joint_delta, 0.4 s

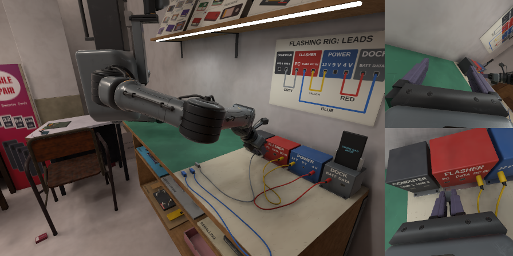R joints 79 42 -96 99 -36 -26 -75, 622 -115 55, 59 32 -74, 46 -89 -1, 15. L joints -42 18 5 137 -4 -8 -135, 411 258 104, 98 -19 -7, -13 -87 47, 94. Torso joints 403. Base. Camera 256 -880 478, 6 93 -36, 100 -8 -3

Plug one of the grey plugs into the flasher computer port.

R500493501491500503498493 B500500500
